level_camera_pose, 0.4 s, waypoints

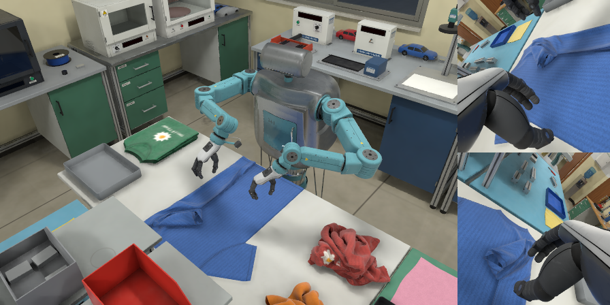R -131 994 1188, -3 100 -2, -86 -4 -51, 45, tips 15 17 124, 21 77 126, 4 77 125. L 93 1052 1116, 0 100 1, 98 0 21, 46, tips 15 -16 124, 21 -77 125, 4 -77 125. Base. Camera 1204, -3 60 80, 100 4 0
R467748547497600498414496449045t500500500i500500500m500500500 L523763529500600501598500521046t500500500i500500500m500500500 B500500500

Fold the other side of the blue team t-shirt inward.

R469745553500600500410500456045 L523760519500600500594500535046i500499500m500499500
